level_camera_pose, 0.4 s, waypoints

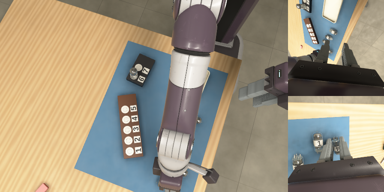R 69 734 -31, 4 92 -40, -21 -38 -90, 21. L 243 580 165, -47 88 -1, 86 45 -24, 36. Camera 756, 0 96 28, 100 1 0
R517684242504592460479462410021 L561645291453588499586545476036

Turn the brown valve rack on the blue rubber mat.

R518681242505592460478462410015
